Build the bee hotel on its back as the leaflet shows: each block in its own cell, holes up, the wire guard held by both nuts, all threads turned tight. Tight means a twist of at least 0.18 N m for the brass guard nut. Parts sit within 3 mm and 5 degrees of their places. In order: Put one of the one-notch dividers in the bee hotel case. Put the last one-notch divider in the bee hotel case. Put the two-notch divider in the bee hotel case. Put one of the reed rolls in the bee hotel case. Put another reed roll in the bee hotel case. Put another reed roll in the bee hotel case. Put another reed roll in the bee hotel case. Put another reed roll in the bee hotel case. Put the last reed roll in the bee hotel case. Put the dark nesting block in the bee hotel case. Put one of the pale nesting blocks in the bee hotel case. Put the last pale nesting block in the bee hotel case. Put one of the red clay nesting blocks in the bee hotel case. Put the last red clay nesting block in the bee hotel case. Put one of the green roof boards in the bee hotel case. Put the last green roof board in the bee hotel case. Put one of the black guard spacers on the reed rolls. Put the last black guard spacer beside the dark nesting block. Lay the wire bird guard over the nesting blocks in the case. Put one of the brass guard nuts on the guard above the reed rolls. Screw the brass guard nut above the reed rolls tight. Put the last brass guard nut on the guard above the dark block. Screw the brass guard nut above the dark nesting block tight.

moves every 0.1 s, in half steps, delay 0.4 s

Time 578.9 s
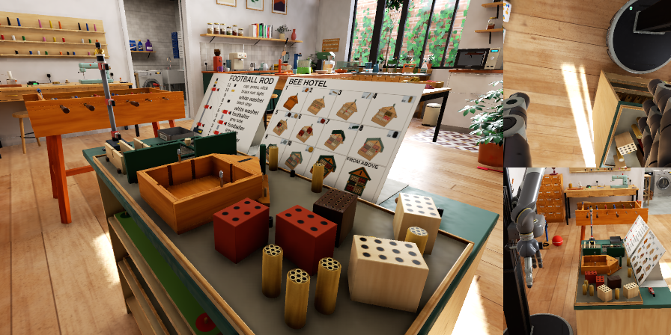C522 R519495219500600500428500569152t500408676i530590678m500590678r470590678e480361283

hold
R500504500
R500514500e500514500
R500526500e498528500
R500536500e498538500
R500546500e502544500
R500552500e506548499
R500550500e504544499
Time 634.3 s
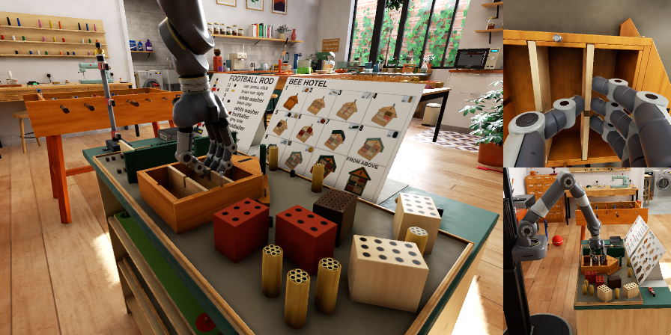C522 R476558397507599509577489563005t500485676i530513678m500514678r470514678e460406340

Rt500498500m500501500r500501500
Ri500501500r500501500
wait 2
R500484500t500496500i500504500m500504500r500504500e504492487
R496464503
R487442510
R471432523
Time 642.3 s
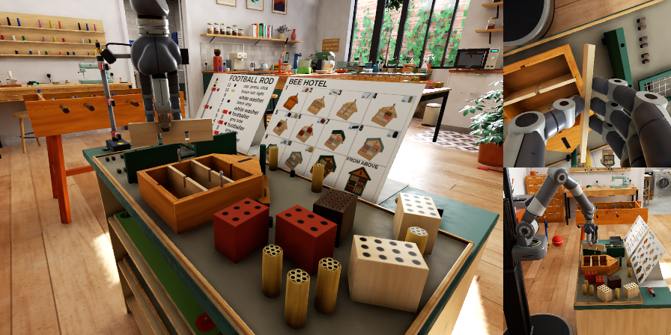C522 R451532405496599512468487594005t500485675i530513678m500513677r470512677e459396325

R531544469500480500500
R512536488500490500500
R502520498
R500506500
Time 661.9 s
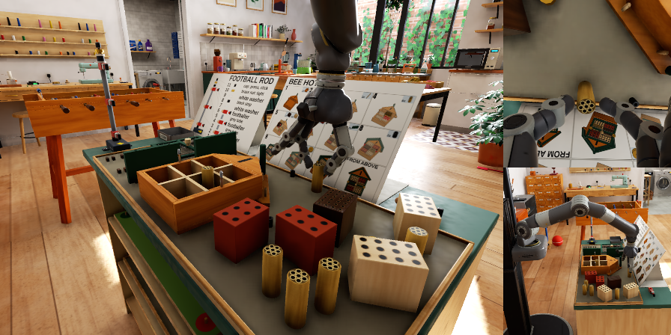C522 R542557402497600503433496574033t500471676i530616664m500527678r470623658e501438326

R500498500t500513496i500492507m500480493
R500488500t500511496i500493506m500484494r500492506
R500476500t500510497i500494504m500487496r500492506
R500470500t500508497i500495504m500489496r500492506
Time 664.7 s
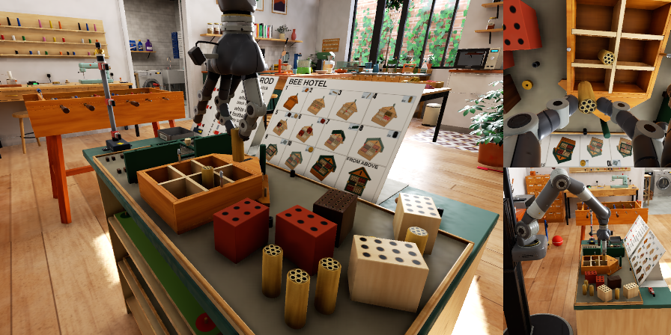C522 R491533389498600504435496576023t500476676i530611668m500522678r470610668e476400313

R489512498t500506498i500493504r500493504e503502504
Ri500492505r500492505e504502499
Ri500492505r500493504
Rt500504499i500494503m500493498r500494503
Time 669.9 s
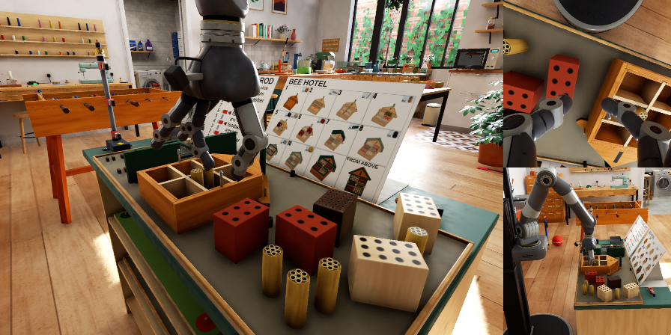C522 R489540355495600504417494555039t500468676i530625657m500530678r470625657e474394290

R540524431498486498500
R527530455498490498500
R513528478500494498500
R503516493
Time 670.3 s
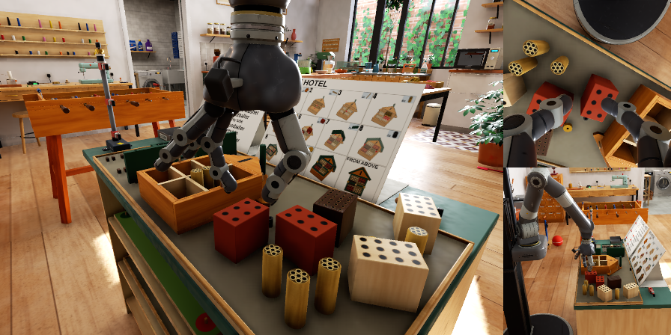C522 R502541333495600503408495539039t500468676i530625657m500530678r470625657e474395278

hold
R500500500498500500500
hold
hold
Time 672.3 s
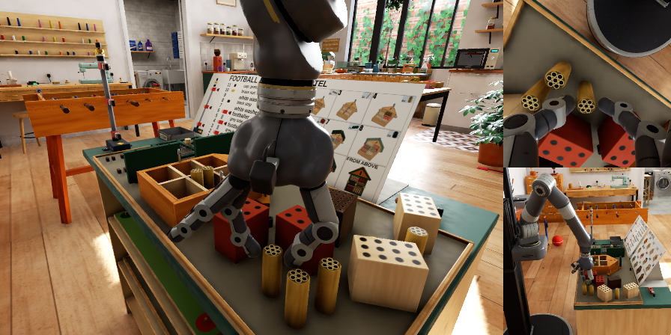C522 R508558323496600501405496531029t500472676i530622660m500524678r470622659e486404277

R500488500i500494505m500492498r500494505
R500476500t500505499i500496503r500496503
R500472500t500504499m500493498
R500474498m500494498
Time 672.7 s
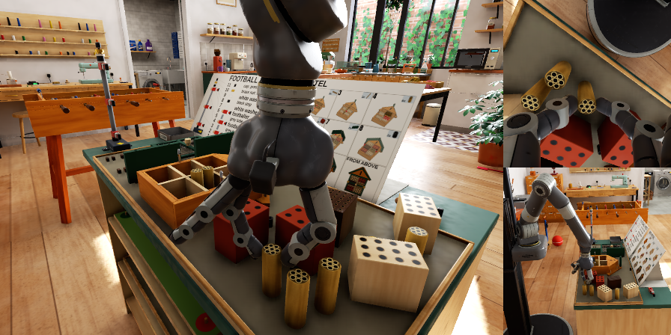C522 R508558323496600501405496531022t500476676i530619662m500521678r470619662e486404277

R500484500t500503499i500502499m500495498r500502499
Rt500502499i500504497m500496499r500503497
Ri500505496r500505496
Ri500505496m500496499
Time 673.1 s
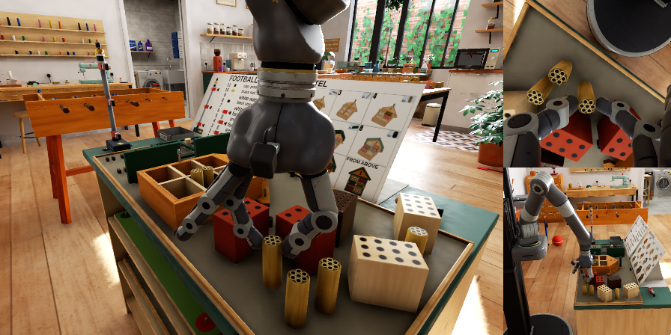C522 R508553323496600501405496531022t500476676i530610669m500521678r470611669e483402275

R500498498500498500500t500503499i500505496
R500484500500496500500t500504499i500504497m500494498
R498464502500492500500r500504497
R495440509500484500500i500503498
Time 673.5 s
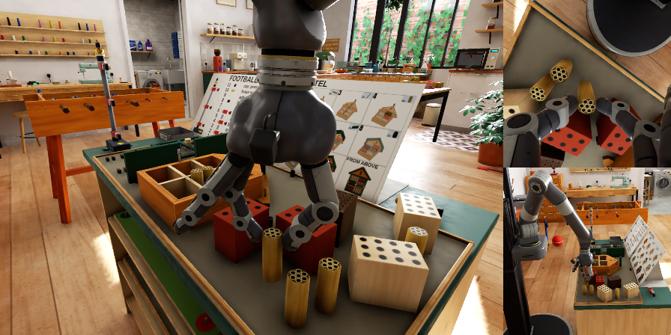C522 R508551323496600501405496531022t500476676i530611668m500521678r470610669e482401274

R489422520500476500500r500503498
R480420540500470500500i500501499
R471428557500468502500e464478504
R465450572500466502500
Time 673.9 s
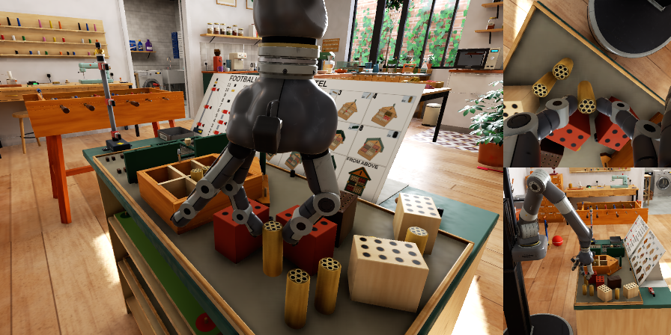C522 R508549323496600501404496529022t500476676i530612667m500521678r470611668e479398273

R461472583500464502500i500498501
R456488590500464502500
R454496590500466502500i500497502
R454500590500466502500i500496502
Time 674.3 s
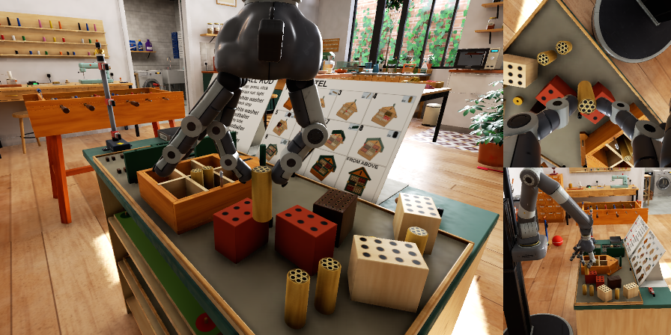C522 R505532329496600500400496509022t500476676i530614666m500521678r470613666e468391273

R454502590500466502500
R454506590502468500500i500497502
R455512586502472500500
R466536564500480502500
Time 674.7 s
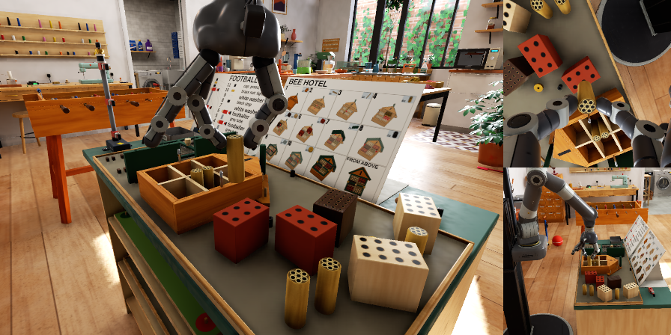C522 R494526350495600499402495479022t500476676i530611667m500521678r470614666e471393281

R480556540500486502500
R493556517
R499540504
R498520498
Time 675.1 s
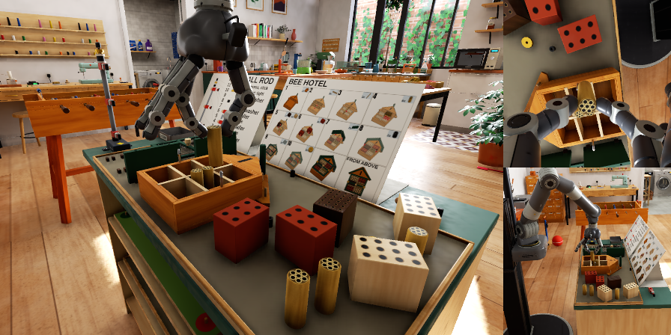C522 R484528370495600497411495456022t500476676i530608670m500521678r470614666e478398294

hold
hold
hold
R502502500
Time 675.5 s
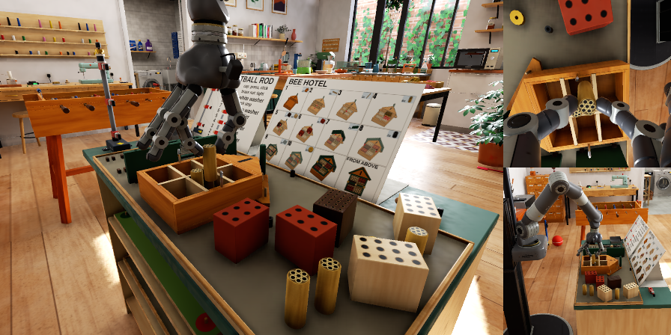C522 R481539375494600496414493450022t500476676i530607670m500521678r470614666e485405303

R502506500
R500512500
R500516500
R500510500
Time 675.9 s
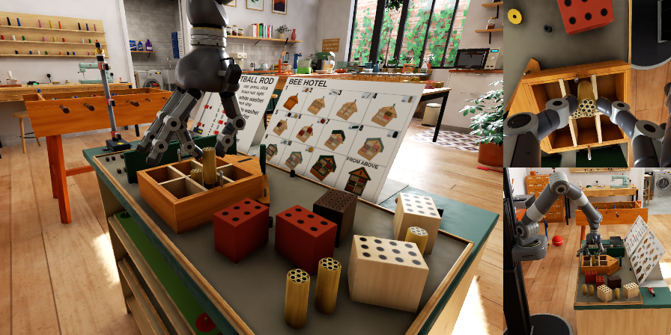C522 R481540375495600497414494450022t500476676i530607670m500521678r470614666e485405303

hold
hold
R500508500
R500518500
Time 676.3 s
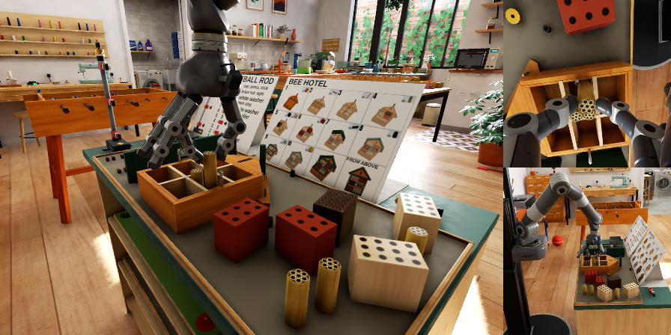C522 R481542375495600497413494450022t500476676i530607670m500521678r470614666e486406304

R500526498
R500530498
R500534498
R500534498500500502500e519524507
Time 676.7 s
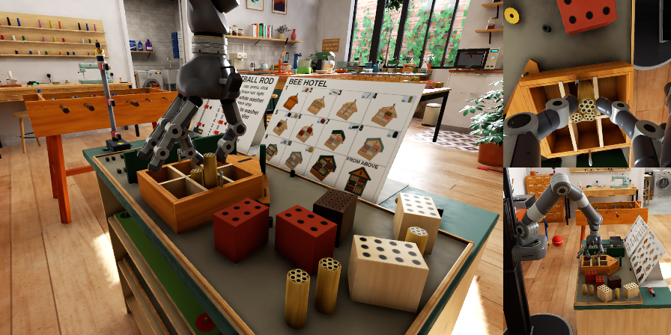C522 R481543375495600497413494450022t500476676i530607670m500521678r470614666e487407305

R500526500
R502518498t500503500m500496499
Rt500501500m500499500
R498502500t500499500m500501500
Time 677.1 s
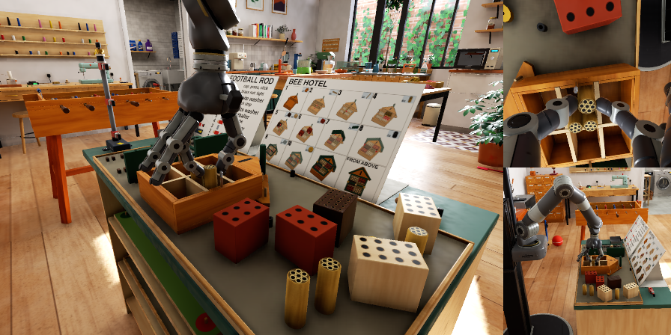C522 R481550375495600497413494450022t500476676i530607670m500521678r470614666e489410308

Rt500498500m500502500
Rt500497500m500504500
Rt500497499
Rm500504500
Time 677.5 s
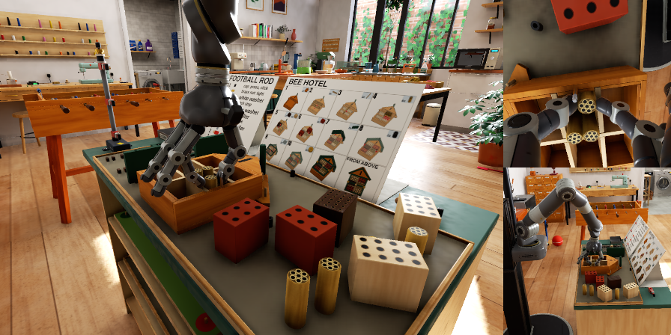C522 R481554375494600497414493450022t500476676i530607670m500521678r470614666e492414309

hold
Rt500499500i500508494r500505496
Ri500513491r500507495
Ri500514490
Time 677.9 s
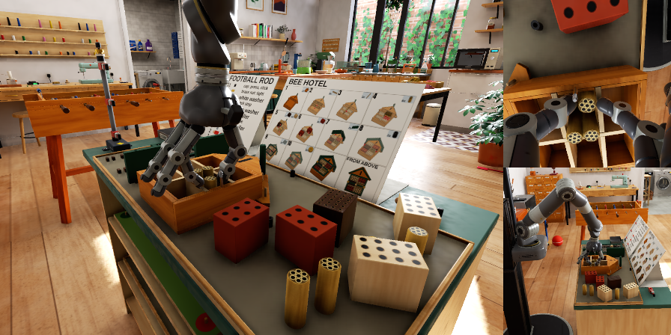C522 R481554375494600497414493450028t500473676i530607670m500524678r470614666e492414309

Ri500509492r500506494
Ri500505496r500505495
R500498500t500496500i500503497m500503500r500504496
R500486500i500503497r500503498
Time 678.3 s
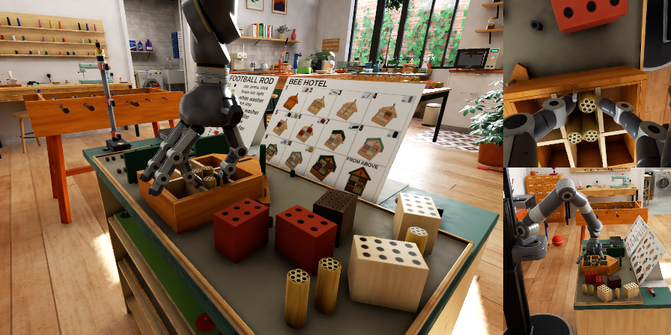C522 R481554375494600497414493450032t500472676i530614666m500527678r470617664e492414309

R500468500i500505496m500503500
R500444498
R505430491500502500500i500504496
R520444462500512500500i500501499
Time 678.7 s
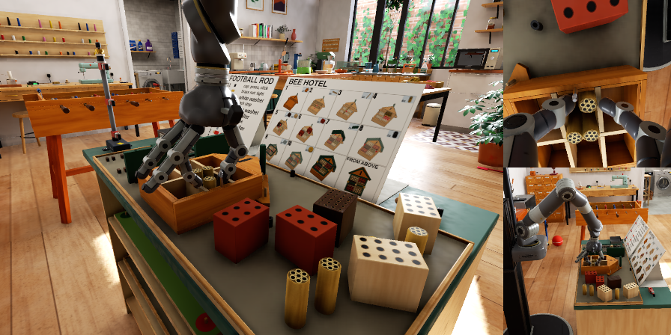C522 R481554375494600497414493450033t500471676i530621660m500527678r470623658e492414309

R534468434500522500500
R544486418500526500500
R545494414500528500500
R543498416500532500500
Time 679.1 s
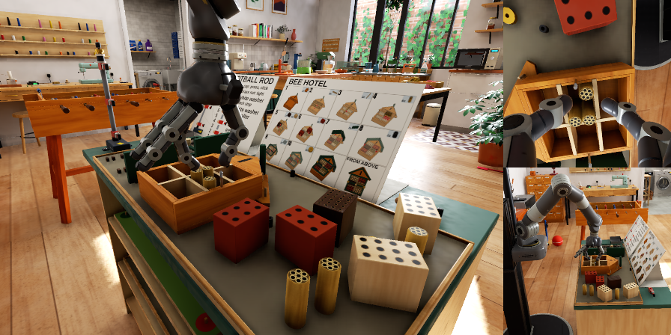C522 R481543374494600497413494451039t500468676i530625657m500530678r470625657e487407303

R544500418500534500500e483486444
R543500416498532500500e484488448
R544500418498532498500e481488454
R542502418498534498500e477490459
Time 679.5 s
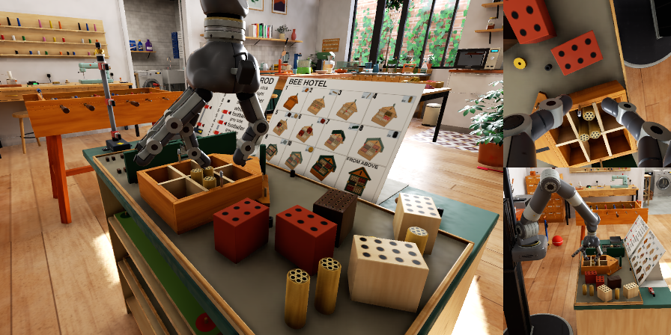C522 R490538357494600499405494468039t500468676i530625657m500530678r470625657e481400289

R544502418500532498500e478490463
R543504416500530498500e484494464
R541510416498530500500
R539522425498528500500
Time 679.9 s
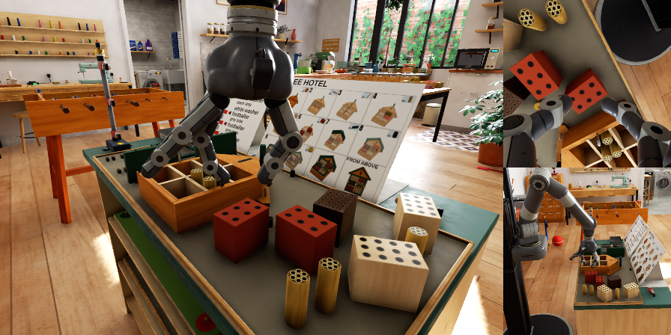C522 R500538339495600501400495494039t500468676i530625657m500530678r470625657e477397277

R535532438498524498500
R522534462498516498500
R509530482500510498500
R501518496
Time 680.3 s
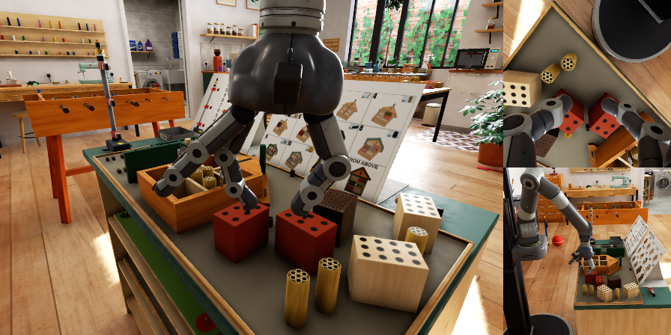C522 R510540320495600502402495518039t500468676i530625657m500530678r470625657e474396268

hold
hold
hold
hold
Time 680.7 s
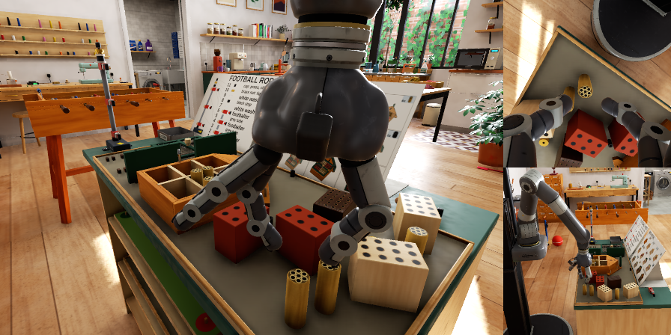C522 R515547311496600502405495532039t500468676i530625657m500530678r470625657e478399265

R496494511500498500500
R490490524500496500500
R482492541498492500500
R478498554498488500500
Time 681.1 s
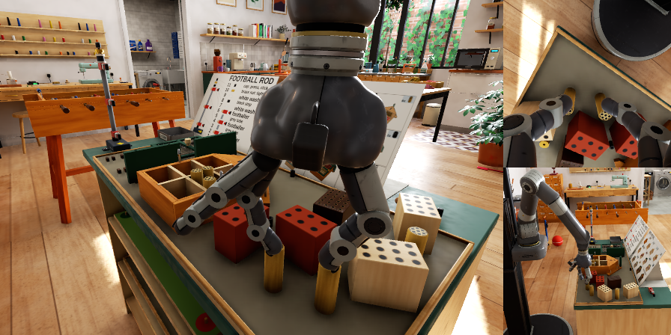C522 R515547311496600502405496532039t500468676i530625657m500530678r470625657e478399266

R481506548500490500500
R487510530
R492506513
R499500504500498500500
